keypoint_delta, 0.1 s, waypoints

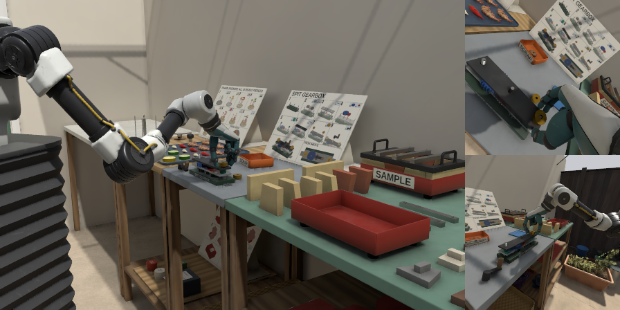R -35 316 1416, 0 100 -1, 73 0 68, 38, tips 15 20 124, 24 74 125, 6 73 125, -10 40 63, -22 39 56. Base. Camera 386, 0 20 98, 100 1 0

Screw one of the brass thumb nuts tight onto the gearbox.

R498499500520500515481499492t500512500i500489500m500489500r500500503l501500504 B500500500
